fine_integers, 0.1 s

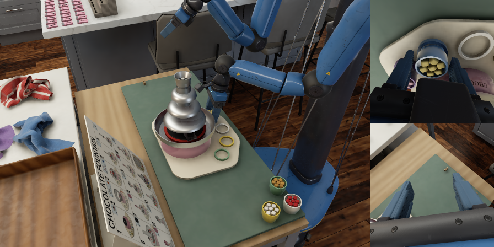R 504 -332 333, 58 -42 -70, -58 -81 0, 68. L 420 -71 61, 21 -4 -98, 17 99 0, 62. Base. Camera 845 814 835, -25 -72 -64, -93 36 -3
50374,-33185,33257,25692,-8226,10705,6765,41990,-7063,6083,2491,29194,-290,6248,0,0,0

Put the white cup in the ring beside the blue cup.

50358,-33173,33275,25690,-8226,10709,6765,41947,-6977,7663,2493,29186,-296,6248,-1,-4,-1
